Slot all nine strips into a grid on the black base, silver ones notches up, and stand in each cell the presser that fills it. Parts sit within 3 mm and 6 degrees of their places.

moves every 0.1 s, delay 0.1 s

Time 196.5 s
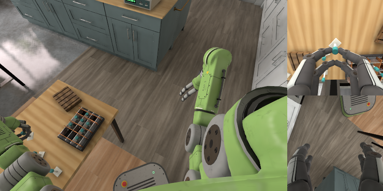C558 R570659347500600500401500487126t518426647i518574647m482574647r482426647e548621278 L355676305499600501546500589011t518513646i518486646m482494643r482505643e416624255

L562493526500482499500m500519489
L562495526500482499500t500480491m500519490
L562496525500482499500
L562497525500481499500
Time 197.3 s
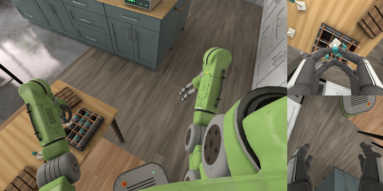C558 R570659347500600500401500487126t518426647i518574647m482574647r482426647e548621278 L407673327499600500494500600011t518513646i518486646m482494643r482505643e436630257

L545502518501486499500t500483492i500525488m500516492
L539503515501488499500
L531504512501491499500
L524505509500493499500
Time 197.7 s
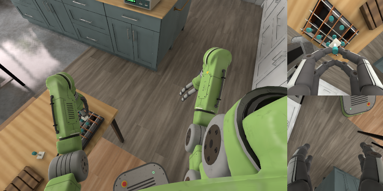C558 R570659347500600500401500487126t518426647i518574647m482574647r482426647e548621278 L423674333499600500478500598012t518513646i518486646m482494643r482505643e441631260

L514505505
L506505502
L501503500
L500502499501500499500
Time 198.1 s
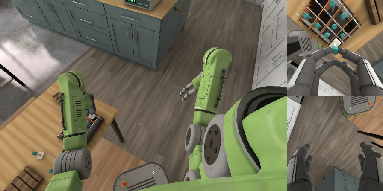C558 R570659347500600500401500487126t518426647i518574647m482574647r482426647e548621277 L428677335499600500474500597012t518513646i518486646m482494643r482505643e442632261

hold
hold
hold
hold
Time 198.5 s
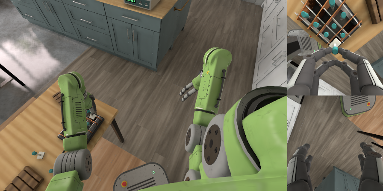C558 R570659347500600500401500487126t518426647i518574647m482574647r482426647e548621278 L428677335500600500474500596012t518513646i518486646m482494643r482505643e442633261

L499499498
L498499498
hold
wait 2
L500502499500500501500
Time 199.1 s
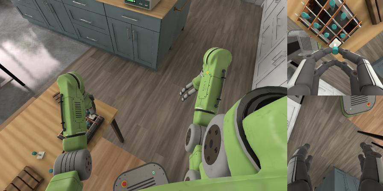C558 R570659347500600500401500487126t518426647i518574647m482574647r482426647e548621278 L427677335500600500474500596012t518513646i518486646m482494643r482505643e442633261

L499504500
L499507500
L499510499
L500511498
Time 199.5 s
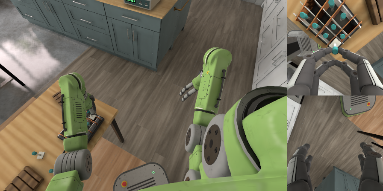C558 R570659347500600500401500487126t518426647i518574647m482574647r482426647e548621278 L427680335499600500474500596012t518513646i518486646m482494643r482505643e442634261

L500510499
L500508499
L500507499
L499505499
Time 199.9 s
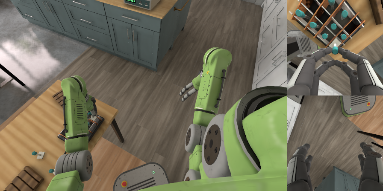C558 R570659347500600500401500487126t518426647i518574647m482574647r482426647e548621278 L427684335499600500474500597012t518513646i518486646m482494643r482505643e442635260

L500504499
L500503498
hold
hold
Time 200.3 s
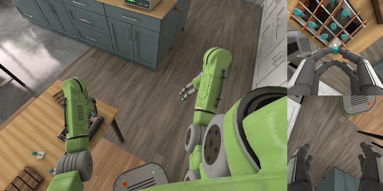C558 R570659347500600500401500487126t518426647i518574647m482574647r482426647e548621278 L427685335499600500474500596012t518513646i518486646m482494643r482505643e442635260

hold
L500505499
L499512499
L500517499
L500518499
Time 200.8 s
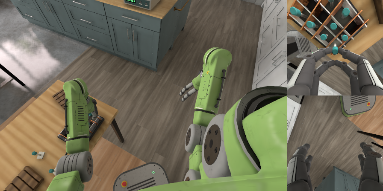C558 R570659347500600500401500487126t518426647i518574647m482574647r482426647e548621278 L427689335499600500474500596012t518513646i518486646m482494643r482505643e442636260

L500516499
L499512499t500487494i500519492m500512494r500488494
L500507499t500496498i500507498m500504498r500496498
L500503499t500501500i500499500m500499500r500501500
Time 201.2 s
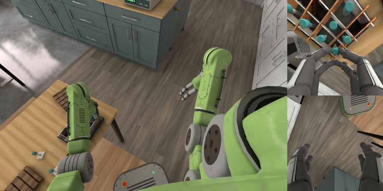C558 R570659347500600500401500487126t518426647i518574647m482574647r482426647e548621278 L427695335499600500474500596012t518514646i518486646m482494643r482505643e442638259

Lt500501500i500499500m500499500r500501500
Lt500501500i500498500m500499500r500501500
Lt500502500i500498500m500498500r500502500
Lt500503500i500497500m500497500r500503500
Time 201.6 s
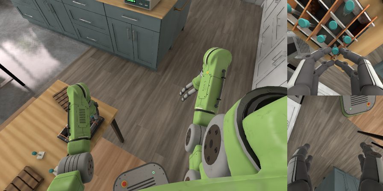C558 R570659347500600500401500487126t518426647i518574647m482574647r482426647e548621278 L427695335499600500474500596018t518517646i518483646m482491644r482508644e442638259

hold
L500497499i500499500m500494501r500507501
L500492499m500493502r500508502
L498487497t500502500i500499500m500492502r500509502
L492484490500499500500m500494502
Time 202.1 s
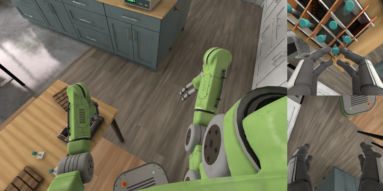C558 R570659347500600500401500487126t518426647i518574647m482574647r482426647e548621278 L427693335499600500474500596022t518519646i518481647m482485645r482515645e442637259

L484485480499498500500r500504501
L473489467499496500500i500499500
L465493457500495500500
L460496450500495500500m500499500
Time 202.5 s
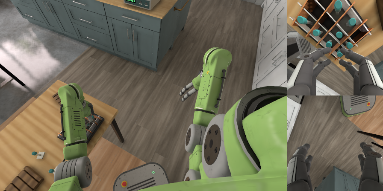C558 R570659347500600500401500487126t518426647i518574647m482574647r482426647e548621277 L417688323499600500469499595025t518520646i518480647m482480646r482520646e441638250

L458496448499495500500
L457497448499495500500
L457498448499495500500
L458499448499495500500
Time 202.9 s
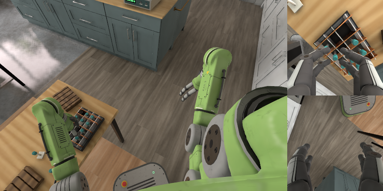C558 R570659347500600500401500487126t518426647i518574647m482574647r482426647e548621278 L400687303500600501463499593025t518520646i518480647m482480646r482520646e441639239

L458499448499495501500
L457499447499495501500
L457500447499495501500
L458500448499495500500
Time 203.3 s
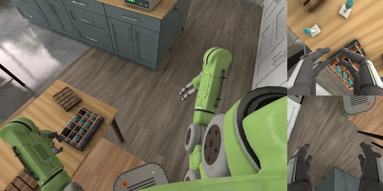C558 R570659348500600500401500487126t518426647i518574647m482574647r482426647e548621278 L383686282500600501456499590025t518520646i518480647m482480646r482520646e441639234

L458500448499495500500
L457500448499495501500
L457500448499495501500
L458501448499495501500
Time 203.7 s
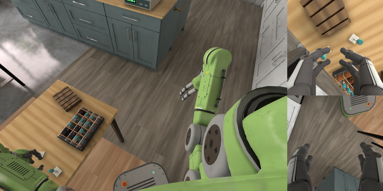C558 R570659348500600500401500487126t518426647i518574647m482574647r482426647e548621278 L366686262501600501450500586025t518520646i518480647m482480646r482520646e435637233

L457501447499494501500
L457501447499494501500
L457501448499495501500
L460502450499496501500
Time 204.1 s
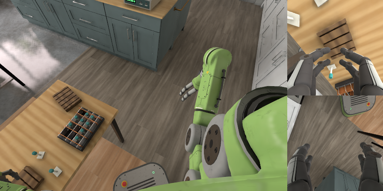C558 R570659348500600500401500487126t518426647i518574647m482574647r482426647e548621278 L350687244500600501444500583025t518520646i518480647m482480646r482520646e424635231

L463502453499496501500
L468503459500496501500
L473503465500496501500
L478503473
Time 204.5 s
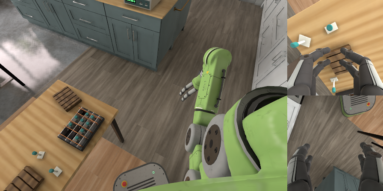C558 R570659348500600500401500487126t518426647i518574647m482574647r482426647e549621278 L336688226501600501439500579025t518520646i518480647m482480646r482520646e411632226

L484503480499498501500
L490503487
L495503492
hold
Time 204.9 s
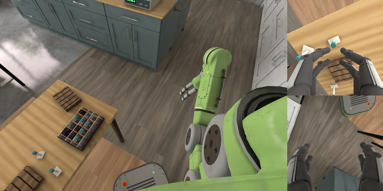C558 R570659348500600500401500487126t518426647i518574647m482574647r482426647e549621278 L330690219500600500437500578025t518520646i518480647m482480646r482520646e406630224

L500500499
hold
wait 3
L502499500
hold
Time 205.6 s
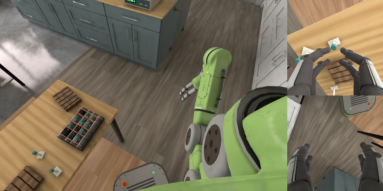C558 R570659348500600500401500487126t518426647i518574647m482574647r482426647e548621278 L330691219500600500437500578025t518520646i518480647m482480646r482520646e407631224

hold
hold
L502503497500499500500
L503507496
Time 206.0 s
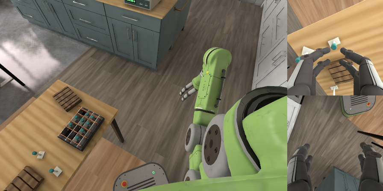C558 R570659348500600500401500487126t518426647i518574647m482574647r482426647e548621278 L330691218500600500437500578025t518520646i518480647m482480646r482520646e407631224

L503511497
L502512498
L501511499
L501508499t500498500i500503500m500502500r500498500
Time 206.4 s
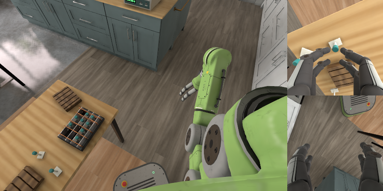C558 R570659348500600500401500487126t518426647i518574647m482574647r482426647e548621278 L330696218500600500437500577025t518520646i518480647m482480646r482520646e407632224

L501505500t500496500i500505500m500505500r500496500
Lt500496500i500505500r500496500
Lt500496500i500505500m500505500r500496500
L501499499t500496500i500505500m500505500r500496500
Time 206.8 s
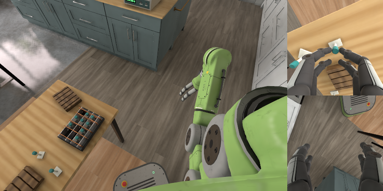C558 R570659348500600500401500487126t518426647i518574647m482574647r482426647e548621278 L330697218500600500437500577016t518516646i518484647m482484646r482516646e407632224

Lt500501500i500501500r500496500
Lt500491496i500514494m500513495r500488495
L501498500t500481491i500527486m500524487r500476487
L501493500t500475487i500534480m500529481r500471482
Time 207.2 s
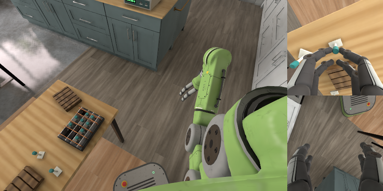C558 R570659348500600500401500487126t518426647i518574647m482574647r482426647e548621278 L330697218500600500437500577012t518515646i518487646m482495643r482506643e407632224

L501486499m500523485r500477486
L501474499t500476488m500523486r500476486
L502465500i500534480m500524486
L504463505t500476488i500535479m500524485r500475485
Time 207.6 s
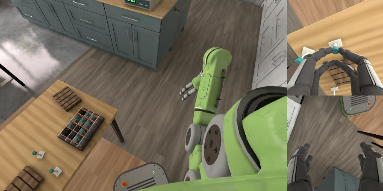C558 R570659348500600500401500487126t518426647i518574647m482574647r482426647e549621278 L331688218499600500437500577011t518514646i518487646m482495643r482505642e408630224

L509469513
L518477528i500534480m500524485r500476486
L526484543
L532489553t500477489i500533481m500523486r500477487
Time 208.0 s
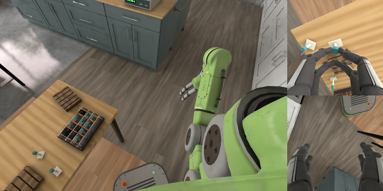C558 R570659348500600500401500487126t518426647i518574647m482574647r482426647e549621278 L337678228499600500437500577011t518514646i518487646m482495643r482505643e413630228

L535491556
L536493556
L535494557t500478489i500532482m500522487r500478487
L535495557t500479490i500531483m500521488r500479488
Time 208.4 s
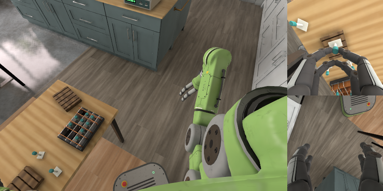C558 R570659348500600500401500487126t518426647i518574647m482574647r482426647e548621278 L352674254499600499437500577011t518514646i518487646m482495643r482505643e423632234

L534496557r500480488
L535497557t500480490m500520488
L535497557i500530484r500481489
L535498557m500520489
